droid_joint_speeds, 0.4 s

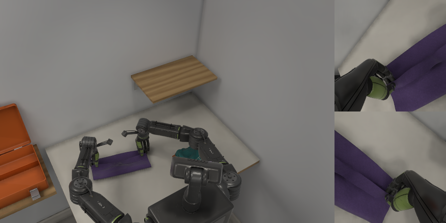R joints 80 17 -86 60 75 -84 57, 572 -96 32, -49 11 -86, 84 -21 -51, 1, tips 16 42 122, 21 58 125, 4 59 124, -13 57 122, -28 58 110. L joints 87 20 -99 51 89 -65 18, 629 153 37, -34 9 -94, -90 24 35, 1, tips 17 -43 122, 21 -59 125, 4 -59 125, -13 -57 122, -28 -59 110. Torso joints 366. Base. Camera -386 420 1429, 59 -41 -70, -54 -84 5

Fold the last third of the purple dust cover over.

[0.05, 0.17, -0.15, 0.47, -0.24, 0.17, 0.38, 0.63, -0.002, -0.028, 0.002, 0.001, 0.023, 0.001, 0.000, 0.016, 0.000, 0.000, 0.021, -0.002, 0.004, 0.024, -0.001, 0.07, 0.15, -0.15, 0.32, -0.07, 0.24, 0.23, 0.63, -0.002, 0.028, 0.000, 0.000, -0.023, 0.002, 0.000, -0.017, 0.000, 0.000, -0.020, 0.000, 0.002, -0.021, -0.002, -0.003, 0.000, 0.000, 0.000]
